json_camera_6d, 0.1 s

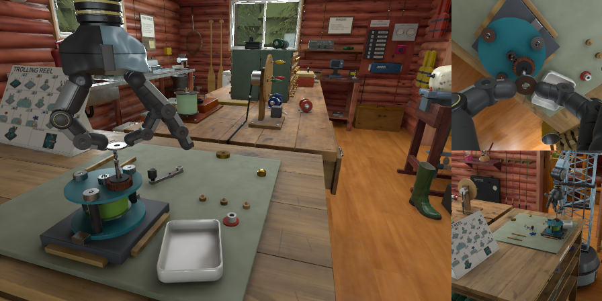R -175 -9 436, -1 93 36, 90 -14 41, 23, tips 0 -25 158, 30 107 170, 0 21 160, -30 106 170. Camera 1223, 1 -93 -35
{"arm": {"position": [-0.175, -0.009, 0.436], "rotation": [-0.429, -0.331, 0.840, 0.903, -0.143, 0.405], "gripper": 0.023, "thumb": [0.000, -0.025, 0.158], "index": [0.030, 0.107, 0.170], "middle": [0.000, 0.021, 0.160], "ring": [-0.030, 0.106, 0.170]}}

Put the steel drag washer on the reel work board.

{"arm": {"position": [-0.152, -0.022, 0.447], "rotation": [-0.392, -0.336, 0.856, 0.920, -0.130, 0.370], "gripper": 0.008, "thumb": [0.000, -0.023, 0.156], "index": [0.030, 0.106, 0.170], "middle": [0.000, 0.017, 0.158], "ring": [-0.030, 0.105, 0.170]}}
